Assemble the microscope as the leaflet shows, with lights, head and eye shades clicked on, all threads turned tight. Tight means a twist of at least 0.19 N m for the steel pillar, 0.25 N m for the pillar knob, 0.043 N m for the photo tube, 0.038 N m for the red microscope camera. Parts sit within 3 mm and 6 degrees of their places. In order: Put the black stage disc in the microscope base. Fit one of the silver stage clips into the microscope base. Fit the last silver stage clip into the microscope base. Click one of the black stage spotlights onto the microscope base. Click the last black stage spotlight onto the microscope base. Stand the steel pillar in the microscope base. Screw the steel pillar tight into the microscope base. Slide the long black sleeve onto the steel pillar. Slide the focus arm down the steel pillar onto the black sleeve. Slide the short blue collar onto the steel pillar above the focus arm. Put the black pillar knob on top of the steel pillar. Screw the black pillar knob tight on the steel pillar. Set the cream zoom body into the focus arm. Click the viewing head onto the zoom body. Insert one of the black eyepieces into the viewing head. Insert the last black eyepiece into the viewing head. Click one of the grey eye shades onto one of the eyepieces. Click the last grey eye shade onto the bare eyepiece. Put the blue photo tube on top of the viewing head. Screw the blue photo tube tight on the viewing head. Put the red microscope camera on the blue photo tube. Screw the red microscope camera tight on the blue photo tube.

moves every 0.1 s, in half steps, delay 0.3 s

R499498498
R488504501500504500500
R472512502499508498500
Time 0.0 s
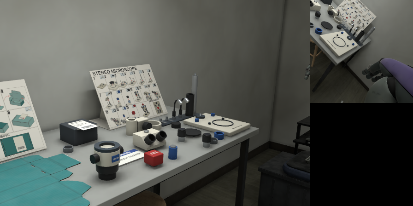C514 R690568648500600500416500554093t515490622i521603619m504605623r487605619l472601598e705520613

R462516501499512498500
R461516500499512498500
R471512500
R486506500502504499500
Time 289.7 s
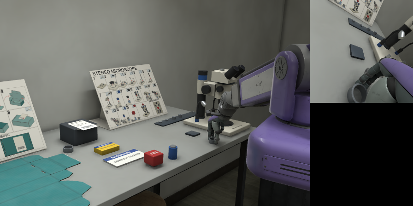C514 R563631605500600500478500598032t515522622i524568623m506569622r492530575l483531566e576571555

R533398516507506514500r500499496l501500496
R547386523512508521500r500499496l500500497
R558382528517510525500r500499496l500500498
R565382531519512528500
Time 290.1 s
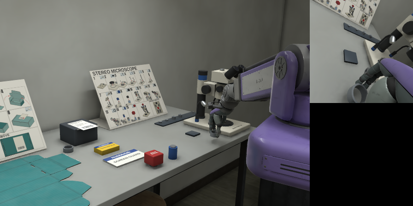C514 R564621606498600501479498598032t515522622i524568623m506569623r492529571l484531561e578563555

R567382532521512531500r500500497l500500499
R567380534524510532500
R564382537527510532500
R560382539528508534500
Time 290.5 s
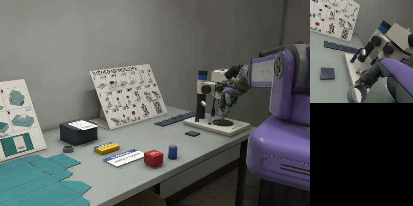C514 R574597611482598512487486598032t515522622i524568623m506569623r492528567l483531558e591548554

R555388542530508533500t504526491r500501498
R548396549529506529500
R540412555526504524500
R531430559520502518500
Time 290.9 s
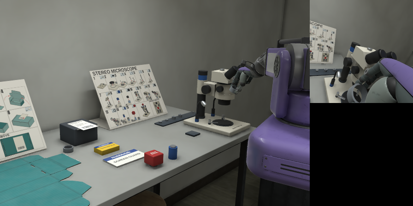C514 R586573619463588529499468595032t515522622i524568623m506569623r492528565l483531557e606538554

R518452555513502513500
R507472549510502508500
R498492536508502504500
R490508524504500502500
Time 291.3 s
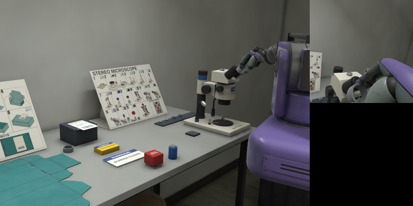C514 R594555630450575544507453588031t516522622i524569623m506569623r492529564l483531556e615532560

R489512512
R492508506
hold
hold
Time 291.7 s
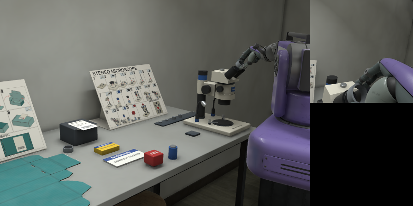C514 R594552638448571548510450586031t516522622i524569623m506569623r492529564l483531556e616532567

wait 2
Rt502527491i498484496
R497502499501500502500
R497504499
R495506503503502501500
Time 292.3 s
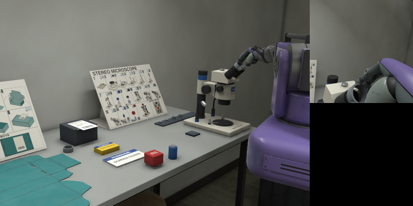C514 R594553639448571548510449586031t516522622i524569623m506569623r492529564l483531556e615533567

R495506503
R493508505
R492506503
R493506505
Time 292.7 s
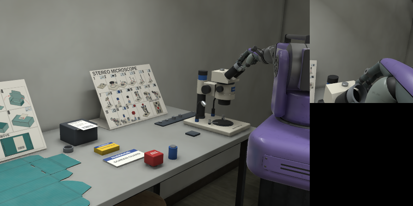C514 R593554639447570548510449585031t515522622i524568623m506569623r492529564l483531556e615534567

R495504503
R495504503
R493506505
R492508506
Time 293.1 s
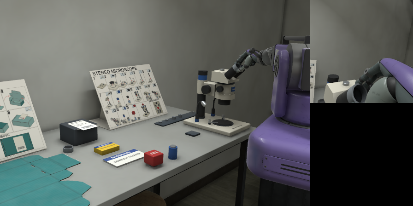C514 R592556640448570549511448585031t515522622i524568623m506569623r492529564l483531556e614536568

R491510508
R491512508
R490514510
R488516511
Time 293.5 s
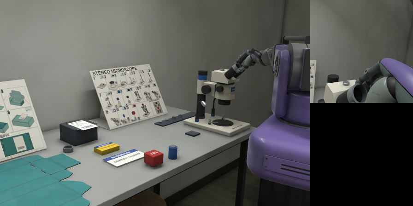C514 R592556640448570549511448585031t515522622i524568623m506569623r492529564l483531556e613536568

R498502504
hold
R498502504
hold
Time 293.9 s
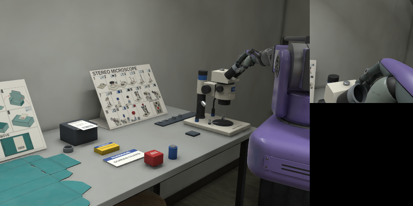C514 R592556640448569549511448585031t515522622i524568623m506569623r492529564l483531556e613537569

hold
hold
R498500501
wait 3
R500500500
hold
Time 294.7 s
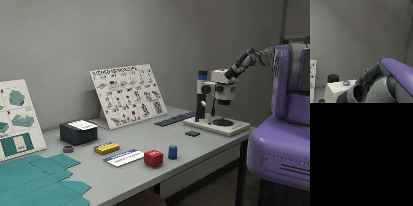C514 R592556640448570549511448585031t515522622i524568623m506569623r492529564l483531556e613536568

Rt503528490
hold
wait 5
R498502501t502519495i499490498m499491497
R497502502498500501500t500505499i500498499m500498499r500500499
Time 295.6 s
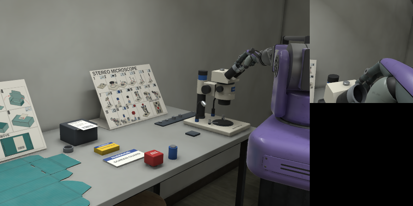C514 R592556640448570549511448585031t515522622i524568623m506569623r492529564l483531556e613536568

Rt500499500i500501500m500501500r500500499
R497502502r499500500
Ri500501500m500501500r499500500
Rt500499500m500501500r500500499
Rt500497500i500504500m500504500r501500500
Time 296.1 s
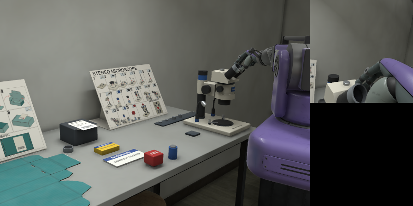C514 R592556640447570549511449585035t515520622i525570623m506570623r492529564l483531556e613536569

Rt500494500i499509500m500507500r500500503l500499504
Rt500493500i499510500m500508500r499501507l500500508
Rt500497500m500506500r499501505l500500506
Rr499502506l500502509
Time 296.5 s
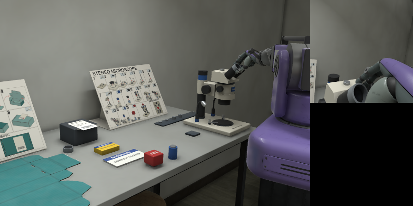C514 R591556641447570548511449585040t515518622i525573623m506573623r493529565l483531557e613536569

Rt500502500r500502505
Rt500501500r500501503
R505492494r500500502
R514480485r500500502l500501502
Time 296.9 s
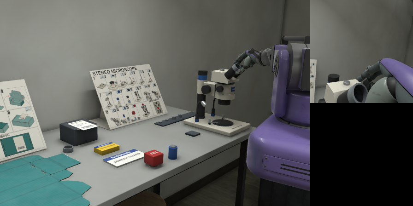C514 R591556641447570548511449585052t515513622i524581623m506580623r491530574l482531566e613536569

R515470475l500501502
R505464468499498498500
R480470460495494496500
R449478453492490491500l500500501
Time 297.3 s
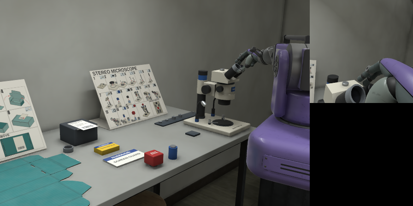C514 R593554639447570549511449585051t515514622i524581623m506581623r492531578l482532569e614535568

R416492448488488489500
R390504449487486487500
R377516451485484486500
R370522451487484485500
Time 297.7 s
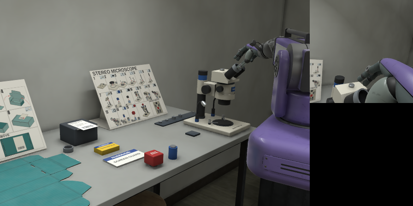C514 R587549631448574543505452588051t515514622i524581623m506581623r492531578l482532570e612528562

R369528454487484485500
R370532455488484486500
R373536459490484485500
R373540459491484487500
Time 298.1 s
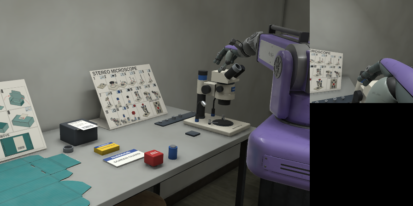C514 R563553620452582531492461592051t515514622i524581623m506581623r492531578l482532570e595525556

R374542460491486487500
R372546461491486487500
R375548462494486487500
R376550461494486487500
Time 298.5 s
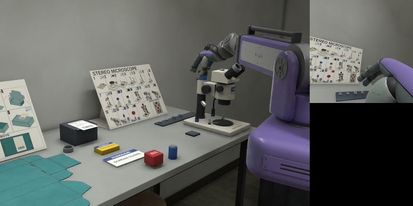C514 R538561612458589521479469593051t515514622i524581623m506581623r492531578l482532570e575527553

R376552461494486487500
R375552462494486487500
R375552462495486489500
R378554462497488488500
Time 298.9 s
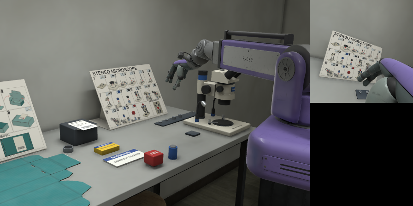C514 R512571604466593513468476591051t515514622i524581623m506581623r492531578l482532570e554531551

R379554461497488488500
R376554461497486488500
R376552461497486488500
R376554461497486488500
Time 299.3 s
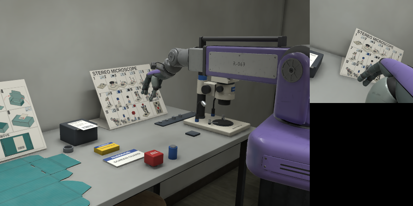C514 R488583596473596507458482589051t515514622i524581623m506581623r492531578l482532570e533537549

R379554461498488489500
R379552461498488489500
R378554460499486488500
R378554460499486488500
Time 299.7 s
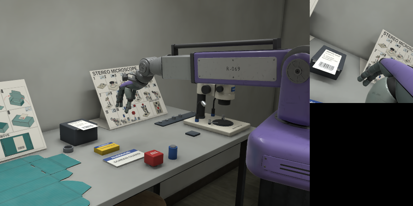C514 R463594588482598503449488585051t515514622i524581623m506581623r492531578l482532570e509544547

R381554460499486488500
R385552462499488488500
R396550464498488489500
R411544469499490491500
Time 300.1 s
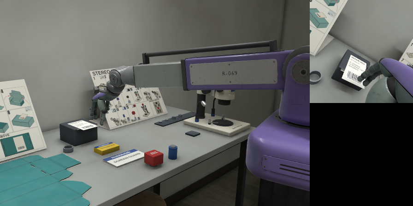C514 R438605580490600501440494580051t515514622i524581623m506581623r492531578l482532570e485552544

R433540476501492494500
R452538482501494497500m500501500
R470534489499496498500
R487530495
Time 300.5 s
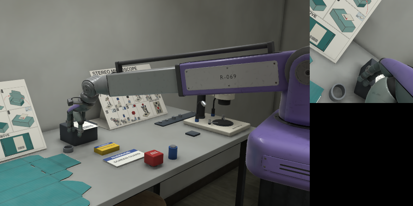C514 R418616573498600500434499575051t515514622i524581623m506580623r492531578l482532570e463560542

R499520498
R503510501
hold
hold
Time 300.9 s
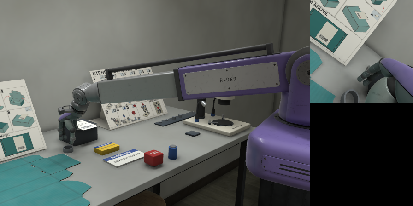C514 R413623571500600499432500574051t515514622i524581623m506581623r492531578l482532570e455566541

hold
hold
R503496501
R504496502
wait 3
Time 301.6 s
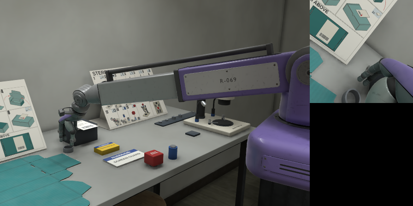C514 R413624571500600499432500574051t515514622i524581623m506581623r492531578l482532570e455567541

R503512498502500499500
R505528497
R504534499
R504528499t500501500i500499500m500498500
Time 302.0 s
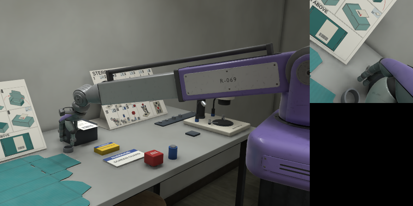C514 R413624572500600500432500574051t515514622i524581623m506581623r492531578l482532570e456567541

R503518501t500505500i500496500m500495500
hold
Rt500503500i500495500m500495500
Ri500495500m500495500
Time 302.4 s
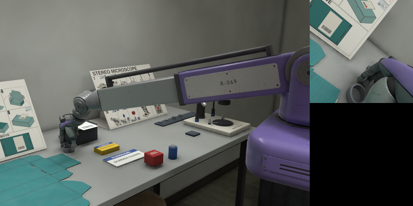C514 R414630571500600500432500574050t515515622i524580623m506580623r492531578l482532570e456573540

R502498499t500501500i500494500m500495500
Rt500502500i500494500m500495500
Rt500504500i500494500m500495500
Rt500505500i500494500m500495500
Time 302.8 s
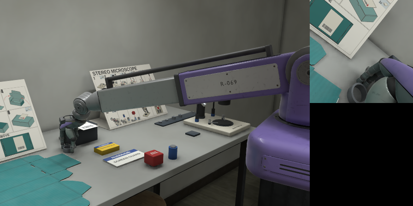C514 R413631571500600500432500574040t515519622i524574623m506573623r492531578l482532570e456574540

Rt500505499i500497499m500498499
R503498501t501516496i499493498m500494497r500499496l501500497
Rt502525492i498489497m499490496l502499496
Rt503526491i498487497m499488495r500499496
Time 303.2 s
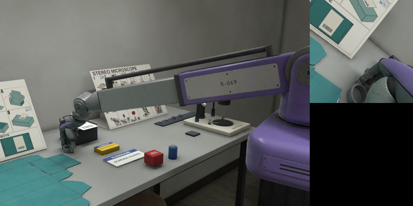C514 R413631571500600500432500574034t515519622i524569623m506569623r492531578l482532570e456574540

Rt503526492i498486497m500487496r500499496l502499496
R506488501t502517495i499490498m500490497r500499496l501499496
R512472504r500499496l501499496
R530454511t501518495r500499496l501499496
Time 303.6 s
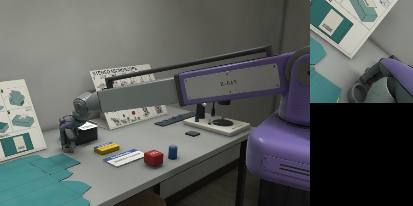C514 R413631571500600500432500574032t515522622i524569623m506569622r492530575l483531566e456574540

R554444519m500491497r500499496
R581438530501500502500r500499496l500500498
R601434538499502503500r500499496l500501498
R615430545t502521494i498489498m499490497r500500496
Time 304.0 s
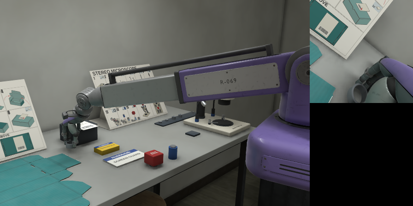C514 R417625573500600500432500574032t515521622i524569623m506569623r492529570l484530561e458570541

R620432544499504503500t502524493i498488498m499488496l500501499
R624434547499504503500t503526492i498486497m499487496r500500497l500501499
R621434543499506503500
R619434543501506504500r500501497
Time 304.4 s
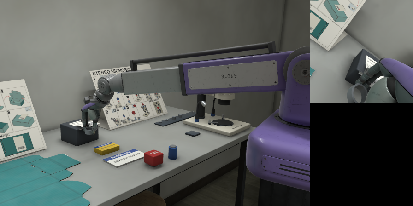C514 R437612580499600500433499574032t515521622i524568623m507569623r492528566l483530558e475559545

R619436543501506504500
R620436542499506506500
R620436542500508507500
R620434542501510509500
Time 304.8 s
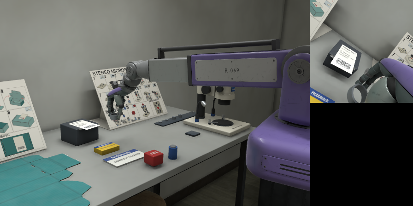C514 R460599589495600501436496577032t515521622i524568623m506568623r492529564l483531557e498548551

R619434543501510509500
R620434542500512510500
R622436540501512512500
R621438539502514513500
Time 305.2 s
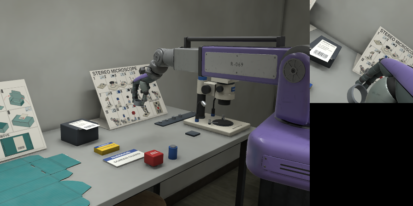C514 R484586597490599501440493580032t515521622i524568623m506568623r493529564l483531556e520538555

R621438539502514513500
R624438539503516515500
R622440540505516514500
R624442539506518515500
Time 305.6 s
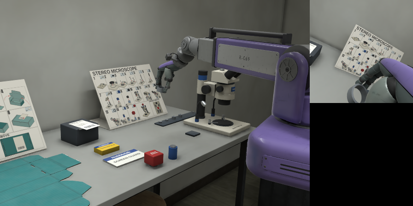C514 R508573605481598503449487585032t515521622i524568623m506568623r493529564l483531556e542529559

R625444541507518517500
R625450538505518518500
R626452540507518517500
R628456539508518519500
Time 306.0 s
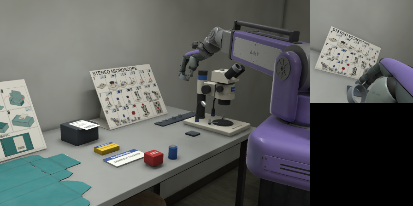C514 R532561614471595509460480590032t515521622i524568623m506568623r493529564l483531556e564522561

R629460540510520518500
R629464540510520518500
R630466542512520518500
R630472545514518517500
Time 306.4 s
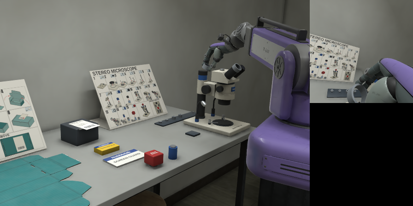C514 R557552622460590517475471592032t515521622i524568623m506568623r493529564l483531556e586519564

R628478546514518517500
R620486549514518517500
R608496548515518514500
R586506548513516513500
